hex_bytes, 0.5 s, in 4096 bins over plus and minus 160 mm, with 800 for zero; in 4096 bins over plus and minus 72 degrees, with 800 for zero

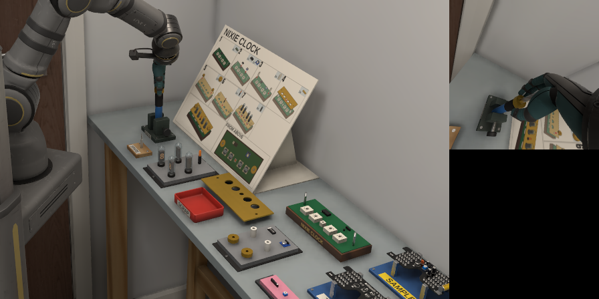R -125 725 1721, 0 100 0, -8 0 100, 30, tips 12 18 105, 20 60 105, 5 61 105. Camera 1659, 3 46 89, 100 -6 0

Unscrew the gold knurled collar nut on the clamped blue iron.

8077F880D806804C2CA18800800800800800800800800800
